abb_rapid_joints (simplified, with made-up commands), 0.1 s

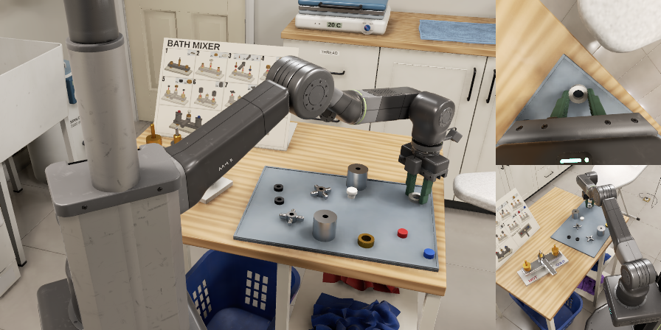R joints 80 78 23 0 79 4, 129 -757 23, 0 0 -100, -99 -10 0, 34. Torso joints 481. Base. Camera -660 67 737, 78 -36 -51, -42 -91 0
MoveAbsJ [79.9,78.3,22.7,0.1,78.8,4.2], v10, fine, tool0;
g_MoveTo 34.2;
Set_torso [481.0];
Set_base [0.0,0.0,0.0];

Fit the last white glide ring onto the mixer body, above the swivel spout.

MoveAbsJ [79.4,75.8,25.2,0.1,78.9,4.7], v100, fine, tool0;
g_MoveTo 25.9;
Set_base [-0.1,0.2,0.0];
